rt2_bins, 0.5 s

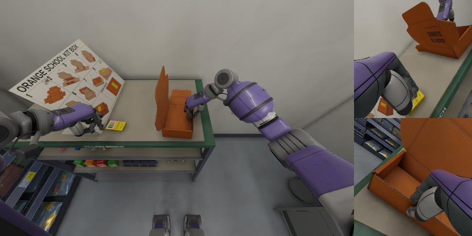R 487 -76 935, 0 0 -100, 2 100 0, 0, tips 15 39 124, 20 52 125, 4 52 124, -13 51 122. L 353 272 1033, 15 -8 -98, -87 47 -17, 0, tips 22 -44 81, 17 -48 125, 6 -44 75, -10 -40 66. Base. Head 0 52. Camera 123 0 1384, 62 0 -79, 0 -100 0

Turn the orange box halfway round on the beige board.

0 124 133 131 128 128 103 255 128 128 128 128 128 128 128 128 128 128 128 128 128 128 128 128 128 128 255 128 128 128 128 128 128 128 128 128 128 128 128 128 128 128 128 128
